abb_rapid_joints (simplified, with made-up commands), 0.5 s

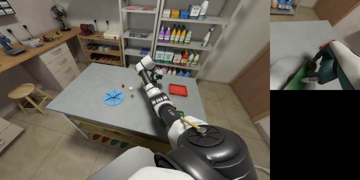R joints 45 24 56 -20 -99 83, 511 -554 921, 0 0 -100, -24 -97 0, 15, tips 15 26 124, 15 69 125, 6 43 74, -10 40 66, -21 39 60. Torso joints 358. Base. Head -33 45. Camera 75 -49 1460, 57 -38 -73, -54 -84 1
MoveAbsJ [45.3,24.4,55.5,-20.0,-98.9,83.5], v10, fine, tool0;
g_MoveTo 15.5;
Set_thumb [15.0,25.6,124.3];
Set_index [15.0,68.8,124.9];
Set_middle [6.4,43.4,74.2];
Set_ring [-9.7,40.1,66.0];
Set_little [-21.4,38.8,59.9];
Set_torso [357.8];
Set_base [0.0,0.0,0.0];
Set_head [-33.0,44.9];

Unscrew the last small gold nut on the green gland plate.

MoveAbsJ [31.4,32.1,76.3,-2.9,-88.0,56.5], v200, fine, tool0;
g_MoveTo 9.9;
Set_thumb [15.2,28.2,124.5];
Set_index [15.1,63.8,125.5];
Set_middle [6.4,43.6,74.1];
Set_little [-21.4,38.8,59.8];
Set_base [0.1,0.1,0.0];
